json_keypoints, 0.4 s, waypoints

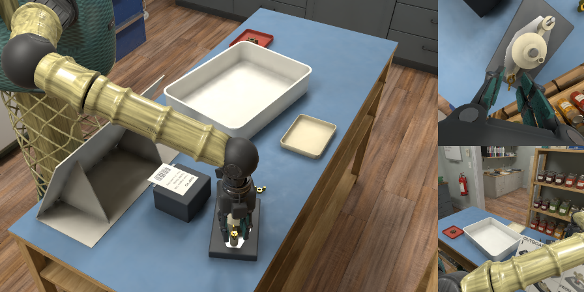R 735 -770 89, 0 0 -100, 95 30 0, 34. Base. Camera 799 -1484 989, -11 74 -67, 99 14 0
{"arm": {"points": [735.7, -770.1, 208.7, 709.5, -777.7, 88.7, 761.1, -761.6, 88.6]}, "base": [0.0, 0.0, 0.000]}

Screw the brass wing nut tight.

{"arm": {"points": [736.1, -768.7, 210.4, 726.0, -771.2, 90.4, 745.1, -765.3, 90.4]}, "base": [0.1, 0.0, 0.001]}
